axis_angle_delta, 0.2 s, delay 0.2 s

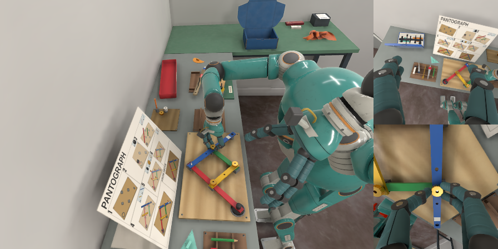R 424 -15 56, 0 0 -100, 67 -75 0, 16, tips 0 -16 146, 12 17 146, -12 17 147. L 379 376 434, 68 -2 -74, 3 -100 6, 126, tips 0 75 145, 12 -74 147, -12 -74 147. Base. Camera 505 652 809, 3 -73 -68, -100 2 -6

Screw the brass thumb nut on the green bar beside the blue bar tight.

right position: 0.0 0.0 -0.1; rotation: 0.00 0.00 -1.00 10.7; gripper: 0.0; thumb: 0.0 2.6 -1.3; index: 0.0 -1.9 -0.8; middle: 0.0 -2.0 -0.8
left position: 0.0 0.0 0.0
base: 0.0 0.0 0.0
